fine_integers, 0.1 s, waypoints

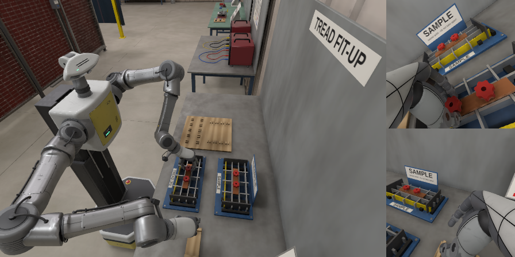R 628 -401 152, -5 50 -87, 99 10 0, 21, tips 14 25 134, 17 77 136, 7 47 80, -11 43 71. L 564 -75 59, 0 1 -100, -99 -15 0, 24, tips 15 -28 134, 26 -68 136, 6 -69 135, -11 -43 67. Base. Camera 730 -754 959, -14 74 -66, 99 16 -3
62789,-40091,15195,-18139,-20156,-4865,2103,1434,2462,13366,1670,7668,13566,653,4701,7961,-1078,4342,7098,56418,-7501,5893,-23749,20485,76,2402,1492,-2844,13419,2582,-6849,13589,635,-6883,13518,-1059,-4341,6736,0,0,0

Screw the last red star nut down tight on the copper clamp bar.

62834,-40085,15149,-18149,-20163,-4844,2138,1416,2460,13365,1724,7663,13564,624,4735,7853,-1079,4327,7032,56383,-7463,5903,-12412,28838,-21,978,1688,-5128,12727,2379,-5501,13205,668,-5854,13132,-1057,-4443,6228,-2,-79,-4
